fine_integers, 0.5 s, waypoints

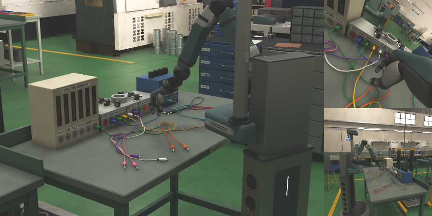R 478 217 84, -3 16 -99, 98 21 1, 10, tips 15 29 124, 15 65 125, 6 44 74. Base. Camera -1449 1367 767, 82 -50 -28, -52 -85 0
47810,21684,8434,-18882,-23499,-1683,1017,1494,2902,12420,1528,6453,12498,628,4384,7417,0,0,0

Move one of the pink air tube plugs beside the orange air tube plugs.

37022,38225,8435,-12923,-27678,-1514,1047,1499,2885,12423,1510,6505,12505,633,4380,7351,0,0,0
